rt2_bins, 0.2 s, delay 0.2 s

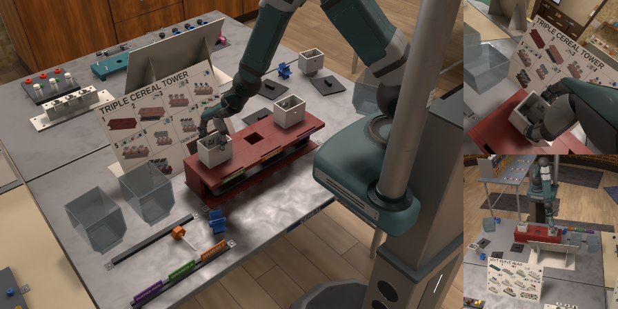R 492 241 975, -15 18 -97, 98 16 -12, 55, tips 16 11 124, 21 83 126, 4 79 125. Base. Camera -360 782 1811, 61 -43 -66, -61 -79 -4

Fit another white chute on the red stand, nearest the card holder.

0 128 128 128 128 128 128 83 128 124 128 128 132 128 128 132 128 128 128 128
